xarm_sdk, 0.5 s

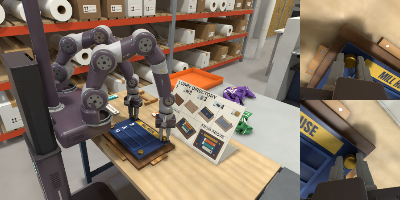R 338 -332 71, 0 0 -100, 77 -64 0, 24. L 336 -75 69, 0 -1 -100, 38 -92 1, 24. Base. Camera -257 -897 714, 58 67 -47, 76 -65 2
right.set_servo_cartesian([337.9, -331.7, 71.2, -179.9, -0.2, 50.2])
right.set_gripper_position(216)
left.set_servo_cartesian([336.2, -75.3, 68.9, 179.7, 0.0, 22.6])
left.set_gripper_position(216)
base.move(0.0, 0.0, 0.0)

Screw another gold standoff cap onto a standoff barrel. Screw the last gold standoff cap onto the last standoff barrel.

right.set_servo_cartesian([337.6, -331.5, 66.2, -179.9, 0.1, 44.7])
right.set_gripper_position(0)
left.set_servo_cartesian([336.3, -75.4, 67.3, 179.6, 0.0, 17.7])
left.set_gripper_position(12)
